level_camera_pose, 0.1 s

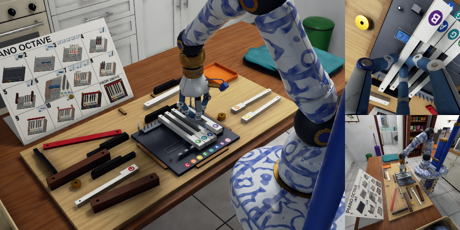R 63 688 939, 9 100 2, -76 8 -64, 11, tips 0 -16 146, 9 8 145, -9 8 145. Base. Camera 765, -1 59 81, 100 2 0
R516672485509600502424508436011t500500500i500500500m500500500 B500500500

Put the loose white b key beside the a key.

R516673485509600503424508436000t500507497i496495497m504496498
